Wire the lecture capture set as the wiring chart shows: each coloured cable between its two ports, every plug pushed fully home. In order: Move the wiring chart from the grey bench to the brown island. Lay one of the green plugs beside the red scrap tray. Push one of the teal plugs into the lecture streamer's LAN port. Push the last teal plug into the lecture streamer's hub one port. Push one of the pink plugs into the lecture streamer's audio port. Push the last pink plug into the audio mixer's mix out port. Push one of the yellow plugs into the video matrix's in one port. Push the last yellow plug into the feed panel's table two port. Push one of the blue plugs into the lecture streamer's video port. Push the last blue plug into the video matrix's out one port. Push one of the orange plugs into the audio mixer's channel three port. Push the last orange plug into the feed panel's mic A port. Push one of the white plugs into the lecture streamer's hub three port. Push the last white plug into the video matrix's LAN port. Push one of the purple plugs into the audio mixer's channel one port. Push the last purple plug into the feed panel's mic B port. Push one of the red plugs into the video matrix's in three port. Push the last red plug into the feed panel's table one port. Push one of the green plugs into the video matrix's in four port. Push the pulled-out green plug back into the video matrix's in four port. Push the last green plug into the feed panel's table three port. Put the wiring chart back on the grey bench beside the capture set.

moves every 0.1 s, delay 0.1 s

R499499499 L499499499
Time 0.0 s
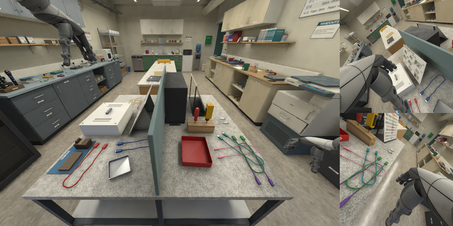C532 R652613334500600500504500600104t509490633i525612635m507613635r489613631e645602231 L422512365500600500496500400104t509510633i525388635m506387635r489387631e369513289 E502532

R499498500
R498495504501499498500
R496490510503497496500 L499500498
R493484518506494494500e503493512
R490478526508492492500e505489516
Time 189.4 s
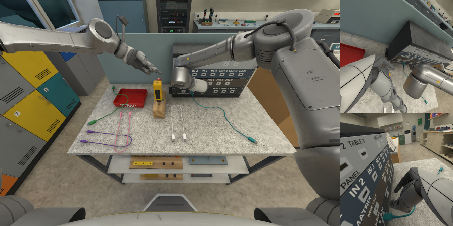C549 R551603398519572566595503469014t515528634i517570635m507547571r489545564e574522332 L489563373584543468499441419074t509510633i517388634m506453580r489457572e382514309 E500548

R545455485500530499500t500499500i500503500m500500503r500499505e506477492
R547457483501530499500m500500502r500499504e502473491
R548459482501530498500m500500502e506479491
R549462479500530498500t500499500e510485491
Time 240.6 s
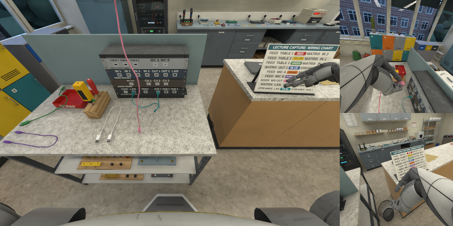C548 R620562347455577546572500570014t515529634i516573635m507547580r489543571e651531223 L475496350492576565599500513001t516463635i522441636m507451568r489453560e430456281 E500548

L533495498499490499500t509467486i507533483e551501505
L531497498498489500500t509464484i508535481e551502501
L526498498498489500500t509464484e551502494
L523497498499490500500t509464484e551503490
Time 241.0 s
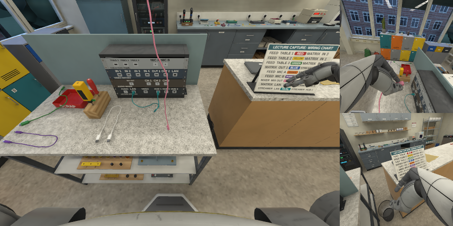C548 R620562347455577546572500570014t515529634i516573635m507547580r489543571e651531223 L489494350481578560595500530001t516463635i517442636m507451568r489453560e456456280 E500548

L521509498500492499500t509464484e541507497
L518529498500494499500t509464484e529511508
L506548503499497499500t509464484e511511516
L490559508499501500500t509468487i507531484e496509518
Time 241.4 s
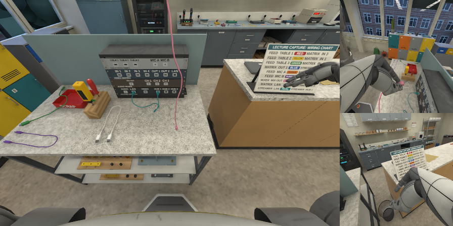C548 R619562347455577546572500570014t515529634i516573635m507547580r489543571e650531223 L497499349475578557592500540001t516463635i517442636m507451568r489453560e467458280 E500548

L470556512500503500500t509466485i507533482e480504518
L453545514500503499500t509464484i508535481e467501515
L442533516500503499500t509464484e459500513
L437528517499504499500t509464484e451504517
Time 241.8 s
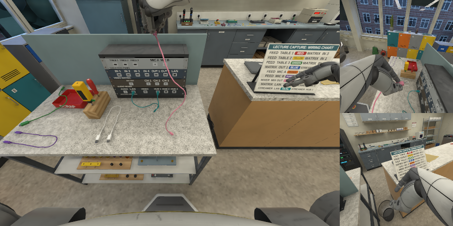C548 R619562346455577546571500570014t515529634i516573635m507547580r489543571e650531222 L487522354476578558592500538001t516463635i518442636m507451568r489453560e459460285 E500548

R491497501 L439528522499504499500t509464484e449511523
R479494506500499501500 L443531528499503500500t509464484
R466500512498495505500 L448536533500503500500t509464484e462521528
R457513516496488510500 L452540534500503500500t509464484e460529533
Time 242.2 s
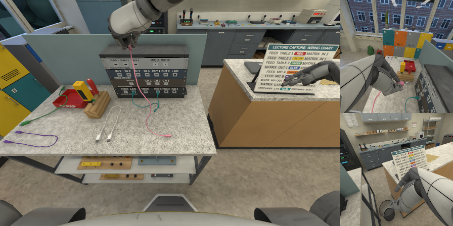C548 R616561348455576546571500570014t515529634i516573635m507547580r489543571e651529225 L463534365480579558594500533001t516463635i518442636m507451568r489453560e440463294 E500548

R452525518494484513500 L455545532500505500500t509464484e462533532
R450530518492483514500 L458549530500507500500t509464484e462536529
R450532518492483514500 L462553525501508501500t509464484e467535526
R450533519491484514500e491489558 L467558519501508500500t509464484e470538525
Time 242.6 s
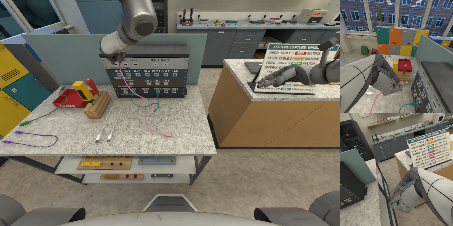C548 R596569354435571528554517582014t515529634i516572635m507547580r489543571e650519240 L445553378484579559596500527001t516463635i518442636m507451568r489453560e423475306 E500548

R451535519490484514500e491502562 L473562513501509500500t509464484e474540524
R450537519489485513500 L477565510501509500500t509464484
R451536519489486512500 L481567508501509500500t509464484
R450536518488486511500 L482568507500508500500t509464484e489544523
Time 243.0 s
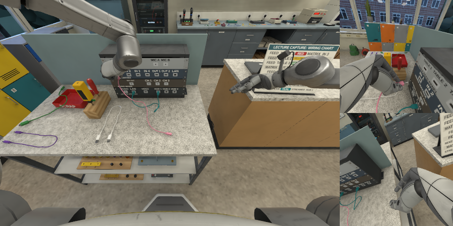C549 R573585363418558497526541588014t515529634i516573635m507547580r489543571e645520271 L434583386492579561599500513001t516463635i518442636m507451568r489453560e412494317 E500548

R453533517489487509500 L483565509500508500500t509464484e487547521
R456529515490489507500 L483561514501508500500t509464484e490546519
R463525512492492505500 L485550517501507500500t509464484
R470520509496496503500 L489535519501505500500t509464484
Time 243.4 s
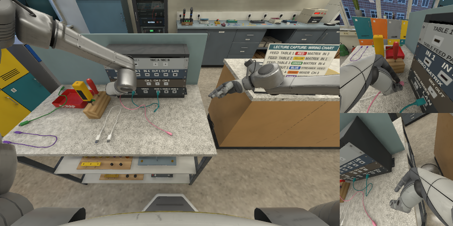C549 R554598369415545473504557582014t515529634i516573635m507547580r489543571e638531292 L427610391499579561600500502001t516463635i518442636m507451568r489453560e408512324 E500548

R480513505499499501500 L492522519t509464484
R491504501500500500500 L494514516
L496508511500501500500
hold
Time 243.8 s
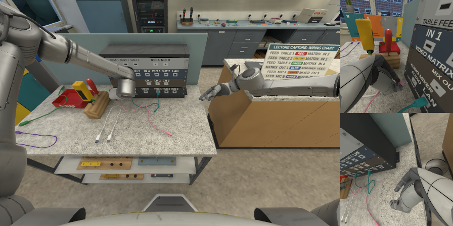C549 R547603371415543470501559581014t515529634i516573635m507547580r489543571e635534297 L425620398501579562600500499001t516463635i518442636m507451568r489453560e409519327 E500548

Lt508468487i506531484
Lt507476492i504523490m500500499r500500499
Lt506481494i503518493
Lt507481494i503519492
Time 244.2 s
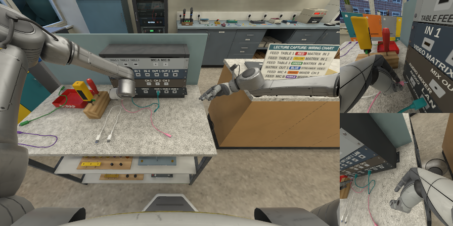C549 R547603371415543470501559581014t515529634i516573635m507547580r489543571e635534297 L424620399501579561600500498001t516463635i518442636m507451568r489453560e409519327 E500548

Lt506481494
L500499500t506481494r500500501
Lt506481495i501520492
L500500499t506481494
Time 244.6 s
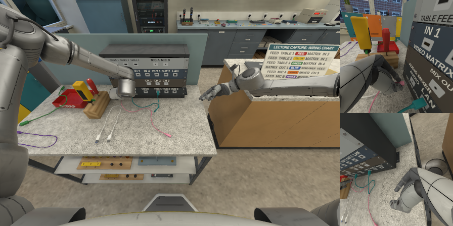C549 R547603371415543470501559581014t515529634i516573635m507547580r489543571e635534297 L425620400501579562600500498001t516463635i521442636m507451567r489453560e409519327 E500548

Lt507481494
Lt507481494
L499499499500499500500t507481494
L500499502498495500500t507481494
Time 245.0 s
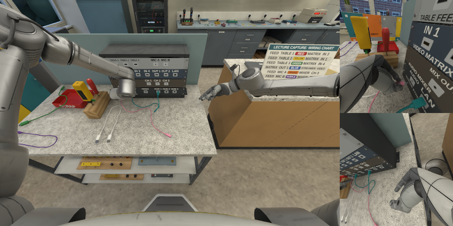C549 R547603371415543470501559581014t515529634i516573635m507547580r489543571e635534297 L425620400501579561600500498001t516463636i520441637m507451567r489453560e409519327 E500548

L502499504496492500500t507481494
L502499505496491500500t507481494
L501500505496491500500t508478493i502524490
R499499499 L500499504496493500500t507479493i501522490
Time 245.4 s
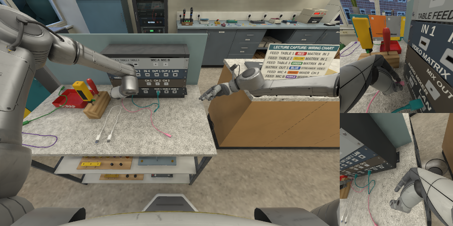C549 R547603371415543470501559581014t515529634i516573635m507547580r489543571e635534297 L425620401496581558600500507001t516463636i520441637m507451567r489453560e412521329 E500548

L500499504497495500500t508481494i502520492
L500499505499497500500t507481494i503519493
L499500505t507481494i502519492
L499500503t507481494
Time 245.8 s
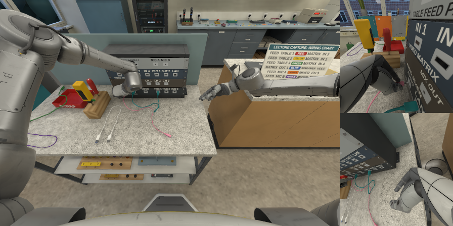C549 R547603371415543470501559581014t515529634i516573635m507547580r489543571e635534297 L425620403491584554599501516001t516463636i517441636m507451567r489453560e415524331 E500548

Lt507481494
Lt507477493i504522491
Lt508474491i505525489
L499499500t508469488i506530486
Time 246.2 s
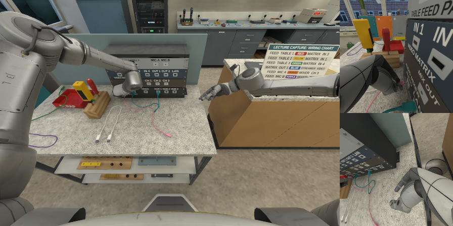C549 R547603371415543470501559581014t515529634i516573635m507547580r489543571e635534297 L425620404491584554599501516001t516463636i517441636m507451567r489453560e415524331 E500548

L499499497t509467486i507533483
L499498495t509464484i508536481
Lt508468487i507532484
L500499499t507477492i504524490r500500499
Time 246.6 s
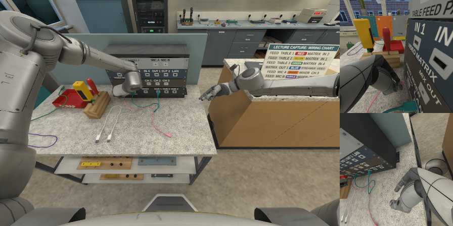C549 R547603371415543470501559581014t515529634i516573635m507547580r489543571e635534297 L425620403491584554599501516001t516463635i517441636m507451567r489453560e414524330 E500548

L500500503t507482494i504519492
L500500505t507482494
Lt507482494i500521491
Lt507479493i495525488r500500501
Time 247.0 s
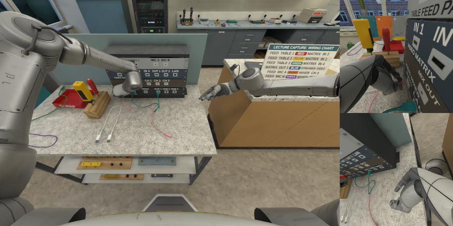C549 R547603371415543470501559581014t515529634i516573635m507547580r489543571e635534297 L425620404491584554599501516000t516462635i527442637m507451567r489453559e415524331 E500548

Lt508476491i497529486
Lt509477492i503522490
Lt509472490i504525489
Lt509474491i504521491
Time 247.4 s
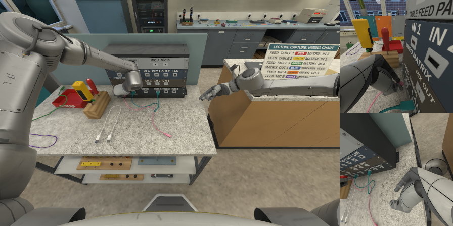C549 R547603371415543470501559581014t515529634i516573635m507547580r489543571e635534297 L425620405491584554599501516002t516464636i518443636m507451567r489453560e415524331 E500548

Lt510471490i505524490
Lt510468488i506527487
L498497499t510465486i506530485
L498496499t510463484i507533482
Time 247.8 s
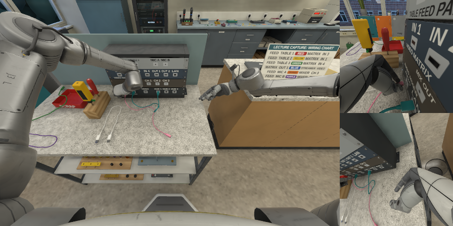C549 R547603371415543470501559581014t515529634i516573635m507547580r489543571e635534297 L426620405491584554599501515001t516464636i518443636m507451567r489453560e415524331 E500548

L497495499t510462483i507533482
L497496499t510463484
L498498501t510464485i507531484
L498500503t510462483i507533482
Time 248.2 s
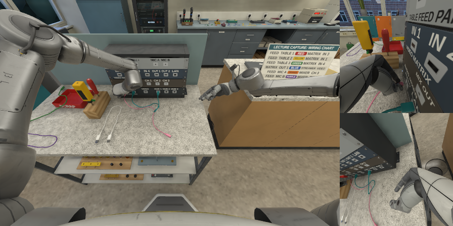C549 R547603371415543470501559581014t515529634i516573635m507547580r489543571e635534297 L425619405491584554599501515001t516464636i518443636m507451567r489453560e414523330 E500548

L498501505t510462483
L497501506t510462483
L497500506t510462483
L498499507t510462483
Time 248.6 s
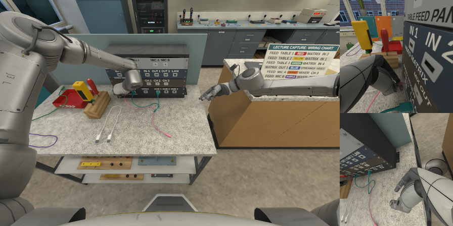C548 R547603371415543470501559581014t515529634i516573635m507547580r489543571e635535297 L425619406491584554599501515001t516464636i518443636m507451567r489453560e415524331 E500548

L498500507t510462484
L498501508t510463484
R499500500 L497502508t510463484
Lt505462483
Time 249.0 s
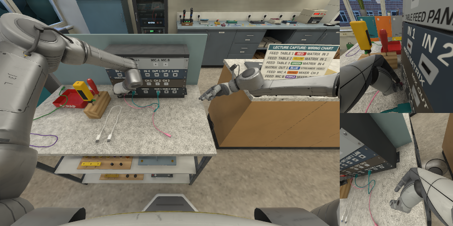C548 R547603372415543470501559581014t515529634i516573635m507547580r489543571e635535298 L425619408491584553599501515001t516464636i518443636m507451567r489453560e415525332 E500548

L498500507t505462483
L499499507t505462483
L498500507t505462483
Lt505462483
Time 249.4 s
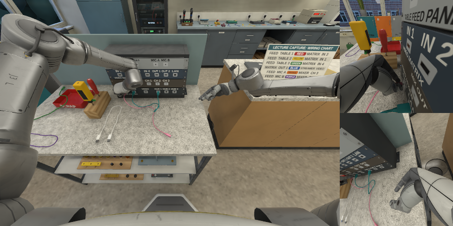C548 R547603372415543470501559581014t515529634i516573635m507547580r489543571e635535298 L425619408491584553599501515001t516464635i518442636m507451567r489453560e415525332 E500548

Lt505462483
Lt505462483
Lt505462483
Lt505462483
Lt505462483
Lt505462483
L498500505t503474491i504523490
L499499502t501494498i501506498
L499499499t500501500i500499500
L499499499
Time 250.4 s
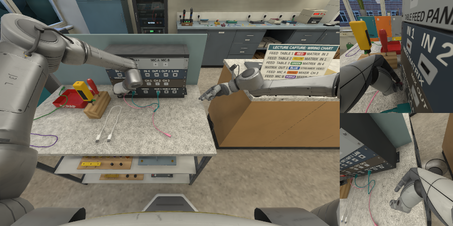C548 R547603372415543470501559581014t515529634i516573635m507547580r489543571e635535298 L425619408491584554599501515002t516464635i518442636m507451567r489453560e415525332 E500548

hold
Lt500500499i500500499
L499498498501501500500t500503499i500497499
L499500498502503500500t500505499i499491499m500501505r500502504
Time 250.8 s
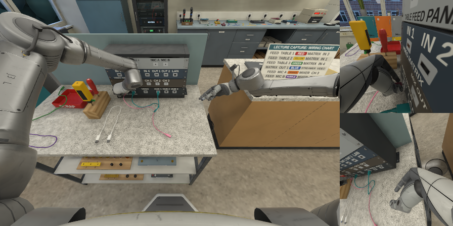C549 R547603371415543470501559581014t515529634i516573635m507547580r489543571e635534297 L425619407491584554599501516005t516466636i517440636m507451567r489453560e415524331 E500548

L498501497503506500500t499506499i498488499m500500505r500501506
L497502496504508500500t500503500i499492500m500501505r500501506
L497502495504508500500t500499500m500501507r500501506
L497503496504508500500m500501505
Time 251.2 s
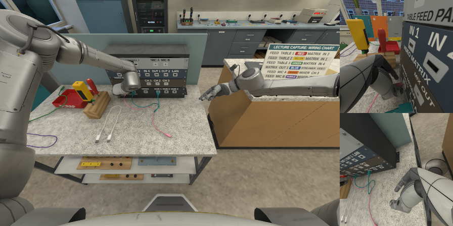C549 R547603371415543470501559581014t515529634i516573635m507547580r489543571e635534297 L425620406495581558600500508015t515472634i516430635m507451572r489455566e413523330 E500548

L498502497503507500500i500501500m500499504r500501504
Lt500499500m500500502r500501502
L499500498501501500500m500500502
hold
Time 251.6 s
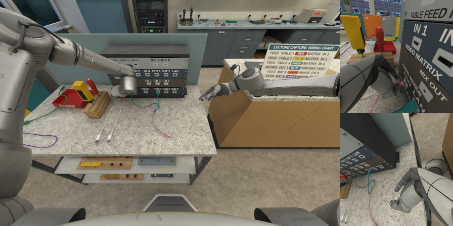C549 R547603371415543470501559581014t515529634i516573635m507547580r489543571e635534297 L424620406501579561600500499013t515470634i517429635m507452578r489456571e411522329 E500548

Lt501497500i500502500m500501502
Lt501494500i500504500
Li500504500
Lt501494500i500505500
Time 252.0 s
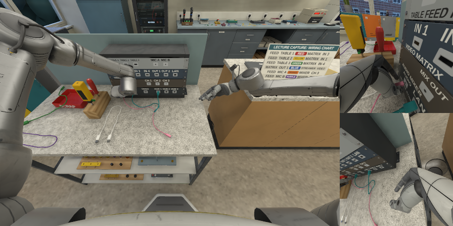C549 R547603371415543470501559581014t515529634i516573635m507547580r489543571e635534297 L424621406501579562600500499007t516466635i517432635m507453580r489457571e410522329 E500548

Lt500501500i500505500
L499499499i501505500
Li501505500
Li501505500
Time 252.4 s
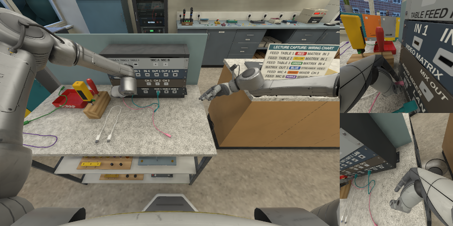C549 R547603371415543470501559581014t515529634i516573635m507547580r489543571e635534297 L424621406500579562600500499005t516466635i517437636m507453580r489457571e410522329 E500548

Li500505500
Li500505500
Lt501492498i501505498m500500499
Lt502484496i502511495m500500497r500500497
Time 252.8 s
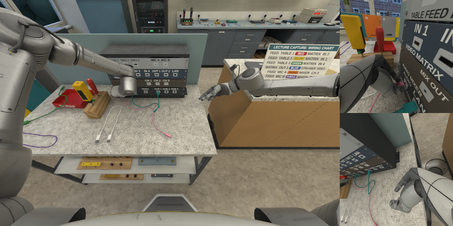C549 R547603371415543470501559581014t515529634i516573635m507547580r489543571e635534297 L424621406500579562600500499004t516467635i517441636m507453580r489457571e410522329 E500548

Lt502479493i503515492m500500496
Lt502481494i503516493r500500497
Lt502482494i503517493m500500497r500500497
Lt502483494m500500497r500500497
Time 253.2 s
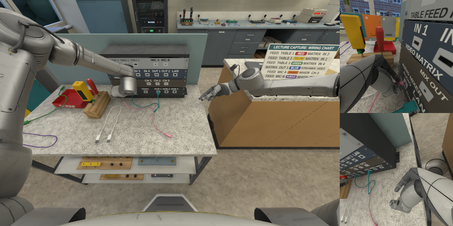C549 R547603371415543470501559581014t515529634i516573635m507547580r489543571e635534297 L424621406500579562600500499000t516464634i518441635m507453577r489457568e410522329 E500548

Lt501483495m500500497r500500497
Lt501483495m500500497r500499497
Lt501483494m500500497r500499497
Lt501482494m500500497r500499497
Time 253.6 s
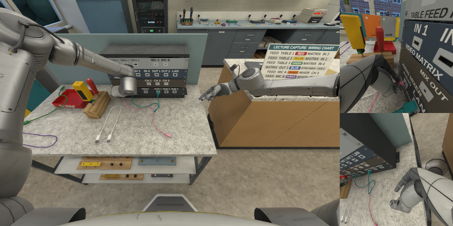C549 R547603371415543470501559581014t515529634i516573635m507547580r489543571e635534297 L424621406500579562600500499001t516464634i518442635m507453572r489456564e411522329 E500548

Lt501482494m500500497
Lt501482494m500499497r500499498
Lt501482494
Lt501482494m500499498r500498499
Lt501482494m500499499
Lt501482494
Lt501482494
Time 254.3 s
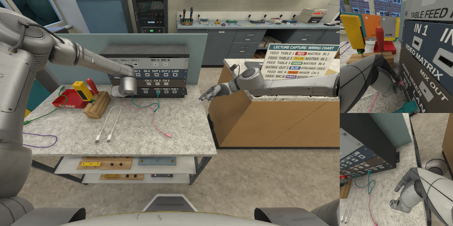C549 R547603371415543470501559581014t515529634i516573635m507547580r489543571e635534297 L424621406500579562600500499002t516464634i518442635m507451568r489453560e411522329 E500548

Lt502477492i504522490
L499499500t503468487i506530484
L499499501t503468486i506531483
L499499502t503468486e505501502
L499499503t503468486
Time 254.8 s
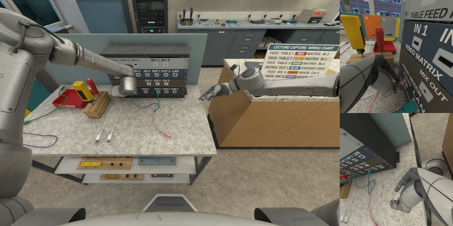C549 R547603371415543470501559581014t515529634i516573635m507547580r489543571e635534297 L424621406500579561600500499001t516464634i518442635m507451568r489453560e411522329 E500548

L500499504t503468486
L499499505t503468486
L499499506t503469486
L499499507t503469486
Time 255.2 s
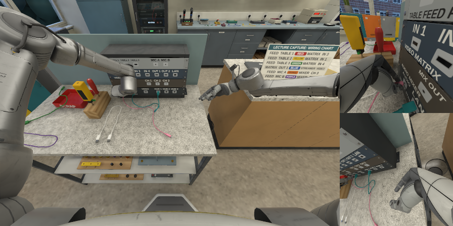C548 R547603371415543470501559581014t515529634i516573635m507547580r489543571e635535297 L424620407500579561600500499001t516463634i518442635m507451568r489453560e412522330 E500548

L499500507t503468486
L499500508t503468487
Lt503468487
Lt504468486i506530484
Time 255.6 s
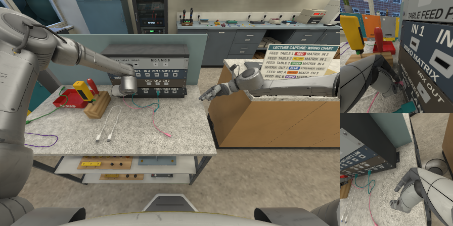C548 R547603372415543470501559581014t515529634i516573635m507547580r489543571e635535298 L424620408500579561600500499001t516464634i518442635m507451568r489453560e412522330 E500548

Lt504468486
Lt504468486
Lt504468486
Lt504468486
Lt504468486
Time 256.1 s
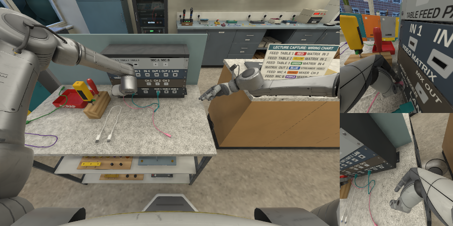C548 R547603372415543470501559581014t515529634i516573635m507547580r489543571e635535298 L424620408500579561600500499001t516464634i518442635m507451568r489453560e412523330 E500548

Lt504468486
L499499503t502478492i504521491
L499499501t501495499i501505499
L499499500t500501500i500499500
hold
L500495496t500500499i500499499
L502483484500503500500t500500499
